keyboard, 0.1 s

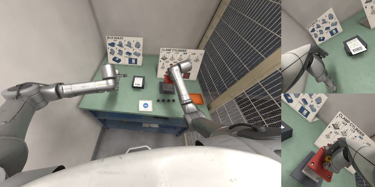R 267 599 600, 0 100 0, 2 0 100, 18, tips 16 34 134, 26 67 135, 6 68 135, -11 46 61. L -173 546 493, 0 100 0, 16 0 -99, 104, tips 9 10 133, 25 -112 135, 6 -113 135, -11 -113 131. Base. Camera 755, 0 82 58, 100 0 0

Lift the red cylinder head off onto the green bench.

R> r13 x15
